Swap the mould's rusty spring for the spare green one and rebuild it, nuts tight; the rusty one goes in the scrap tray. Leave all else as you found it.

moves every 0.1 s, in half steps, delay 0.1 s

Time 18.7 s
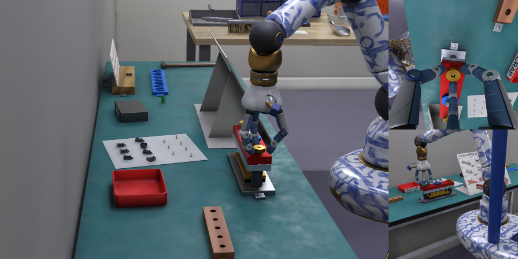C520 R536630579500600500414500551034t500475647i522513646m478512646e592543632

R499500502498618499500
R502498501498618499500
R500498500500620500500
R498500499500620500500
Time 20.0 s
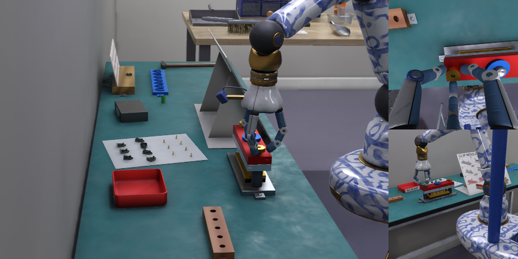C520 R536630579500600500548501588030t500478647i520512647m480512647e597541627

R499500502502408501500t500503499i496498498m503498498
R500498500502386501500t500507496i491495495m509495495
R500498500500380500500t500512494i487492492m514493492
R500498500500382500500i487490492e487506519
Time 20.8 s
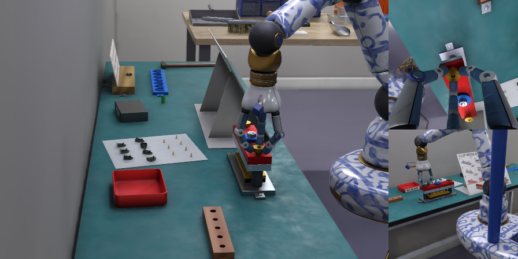C520 R535630579500600500412500547023t500480646i516511645m483510645e591543633

R502498501500380500500
R500498500500382500500
R502498501502382501500e476514527
R502498501502380501500
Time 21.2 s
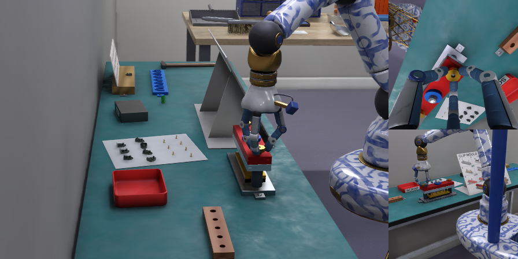C520 R536630579500600500413500450023t500481646i517511645m484510645e587546638

R502498501500380500500
R502498501500380500500e471522529
R500498500500382500500i489489493m511492494
R499498502500380500500
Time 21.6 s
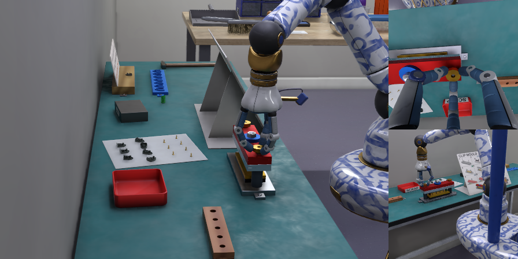C520 R536630579500600500484500401023t500481646i516511645m483510645e581550644

R500498500500380500500e467532528
R500498500500382500500
R499498502500382500500e464538525
R499498502502382501500
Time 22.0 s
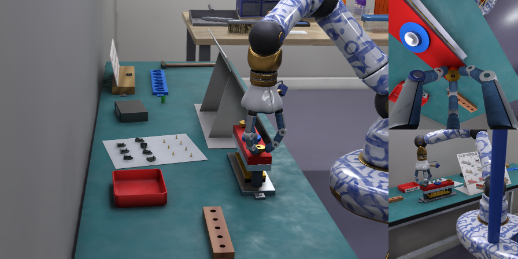C520 R536630579500600500559500419023t500480646i517510645m483510645e573558650

R500498500502382501500
R500498500499380502500i490489494e466542520
R500498500500380500500
R500498500500382500500
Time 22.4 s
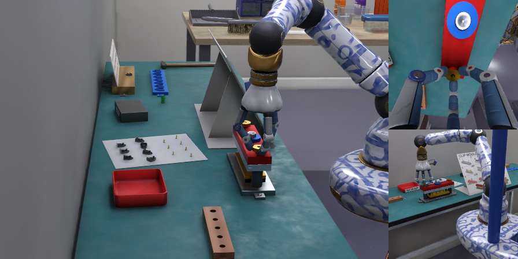C520 R536630579500600500600500495023t500480646i517510645m483510645e566566654

R500498500500380500500e472544511
R499498502500380500500
R500498500500388500500
R500498500500432500500
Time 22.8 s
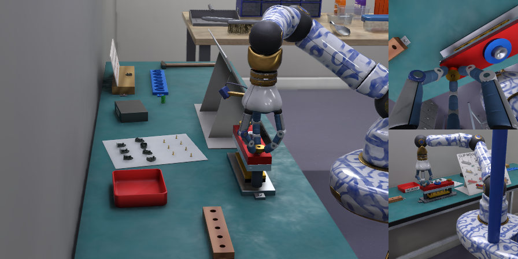C520 R536630579500600500567500575023t500480646i517510645m484510645e561575656

R500498500500476500500t500512494i490489493m510492495
hold
hold
R500498500500500500500
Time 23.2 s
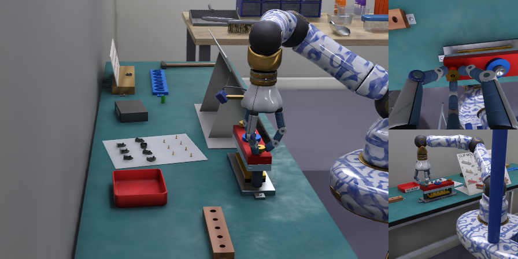C520 R536630579500600500550500587023t500480646i517510645m483510645e560576656

hold
Rt500506497i495494497m505496497
R500498500500502500500t500501500i499500500m501500500
R500498500500528500500t500499500i501500500m499500500e502494499
R500498500500574500500t500499500i501501500m499501500
R500498500500606500500t500498500i502501500m498500500e522466496
R500498500500616500500
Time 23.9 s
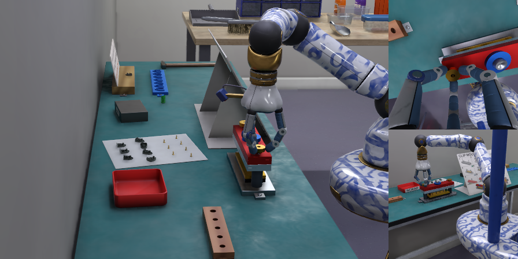C520 R536630579500600500578500563027t500478646i518510646m482512646e563572655

R500500500500618500500
R500500500500620500500e528458489
R500500500500620500500
R500500500500620500500
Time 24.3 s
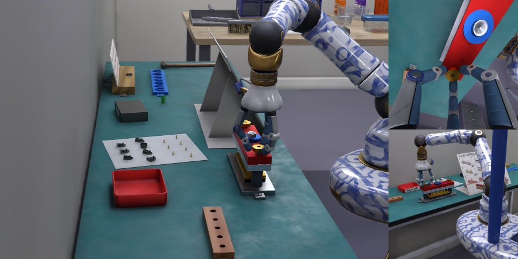C520 R536630579500600500598500480029t500477646i520511646m481511646e569562653

R500498500500620500500t500499500i501501500m499501500e534462482
R500498500498620499500t500498500m498501500
R500498500498620499500
R500498500500618500500i501501501m498501501e533468476
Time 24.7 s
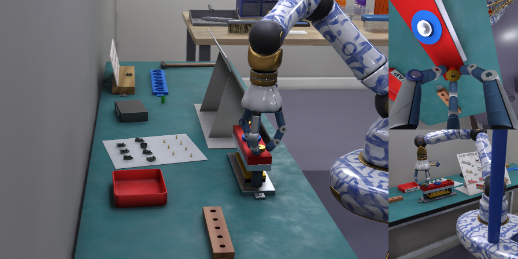C520 R535630579500600500545500411032t500475646i521512646m480512646e577554648

R500500500500618500500
R500500500498620499500
R502498501500620500500i501500500e530476473
R500498500500620500500
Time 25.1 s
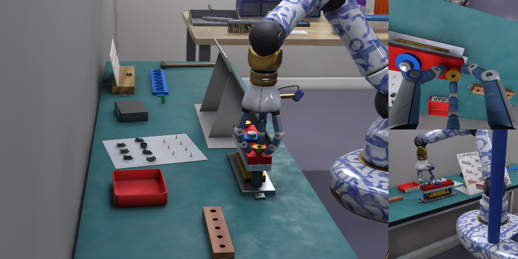C520 R536630579500600500458500409034t500475646i522513647m478513647e584548642

R498500499498618499500
R500500500498618499500
R500500500500618500500e520488479
R500498500500620500500
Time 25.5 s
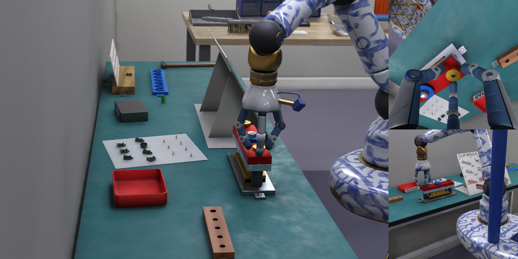C520 R535630579500600500403500475035t500475646i522513647m478513647e589545636

R499498502500620500500
R502498501498620499500
R500500500498618499500
R500500500500618500500e510494486
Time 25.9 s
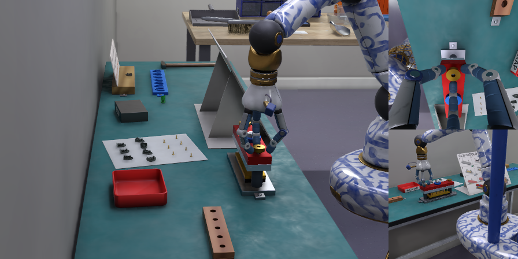C520 R536630579500600500428501569035t500475646i522513647m478513647e593542631

R500500500500618500500
R499500502500620500500
R500500500500620500500
R500498500500620500500
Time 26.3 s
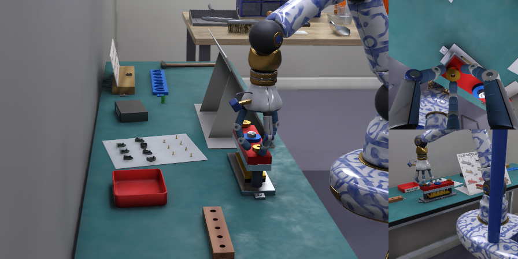C520 R536630579500600500509500600035t500475646i522513647m478513647e595541628

R500498500500592500500
R500500500500546500500
hold
hold
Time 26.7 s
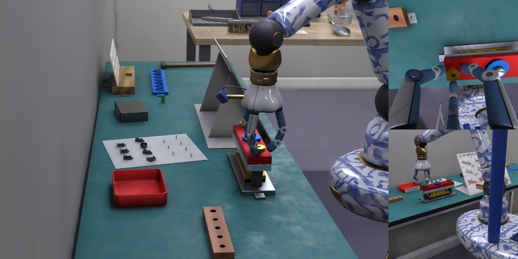C520 R535630579500600500549500587035t500475646i522513647m478513647e597541626

hold
R500500500500498500500t500504500i496498500m504497500
R500498500500488500500
R500498500500450500500t500504500i496498500m504497500e493502511
